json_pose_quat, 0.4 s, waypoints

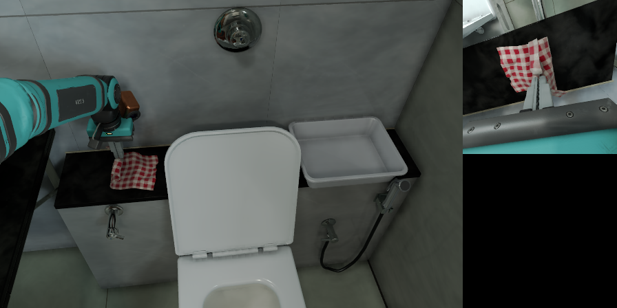R 731 -404 674, 5 -3 -100, 43 90 0, 2. Camera -58 -315 1464, 59 -34 -73, -48 -87 2
{"arm": {"position": [0.731, -0.404, 0.674], "rotation": [0.025, 0.222, 0.975, -0.007], "gripper": 0.002}}

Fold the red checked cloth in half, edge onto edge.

{"arm": {"position": [0.710, -0.456, 0.623], "rotation": [0.025, 0.234, 0.972, -0.007], "gripper": 0.000}}
